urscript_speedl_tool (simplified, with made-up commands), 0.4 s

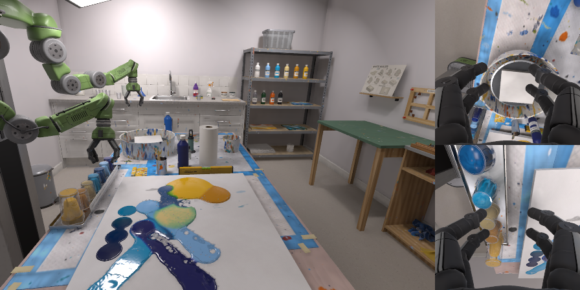R -495 409 992, 3 97 -24, 99 1 14, 60, tips 19 -38 146, 18 38 146, -18 38 147, -18 -38 147. L -580 259 1679, 0 100 0, 92 0 40, 61, tips 18 39 147, 18 -38 147, -18 -38 147, -18 39 147. Base. Camera 559, 1 31 95, 100 -3 0

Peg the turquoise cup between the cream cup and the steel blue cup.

right: speedl(in_tool([-0.029, 0.147, -0.116, 0.00, 0.01, 0.00]), a=5)
right: rq_move(131)
right: set_thumb([0.000, 0.000, 0.000])
right: set_index([0.000, 0.000, 0.000])
right: set_middle([0.000, 0.000, 0.000])
right: set_ring([0.000, 0.000, 0.000])
left: speedl(in_tool([0.000, 0.000, 0.000, 0.00, 0.00, 0.00]), a=5)
left: rq_move(131)
left: set_thumb([0.000, 0.000, 0.000])
left: set_index([0.000, 0.000, 0.000])
left: set_middle([0.000, 0.000, 0.000])
left: set_ring([0.000, 0.000, 0.000])
set_base([0.000, 0.000, 0.000])
